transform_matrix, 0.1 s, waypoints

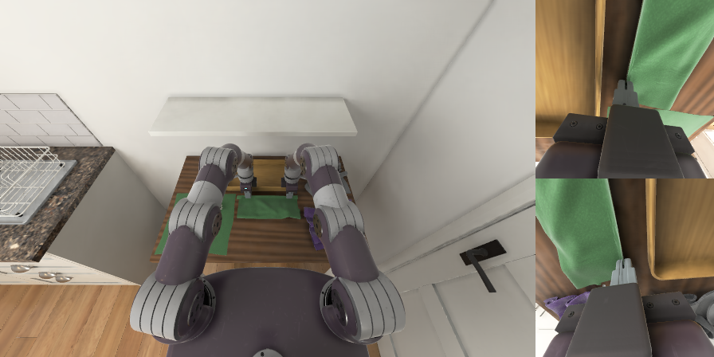R 543 -106 26, -8 0 -100, 100 1 -8, 2. L 544 97 27, -9 0 -100, -100 0 9, 2. Base. Head 0 52. Camera 20 0 836, 61 0 -79, 0 -100 0
right matrix: -0.008 0.997 -0.081 0.543 1.000 0.008 0.000 -0.106 0.001 -0.081 -0.997 0.026; gripper: 0.002
left matrix: -0.004 -0.996 -0.091 0.544 -1.000 0.004 0.000 0.097 0.000 0.091 -0.996 0.027; gripper: 0.002
base: 0.000 0.000 0.000
head: 0.001 0.908

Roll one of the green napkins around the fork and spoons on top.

right matrix: 0.000 0.997 -0.081 0.542 1.000 0.000 -0.002 -0.107 -0.002 -0.081 -0.997 0.027; gripper: 0.009
left matrix: 0.004 -0.996 -0.090 0.544 -1.000 -0.004 0.003 0.097 -0.003 0.090 -0.996 0.027; gripper: 0.009
head: 0.012 0.904
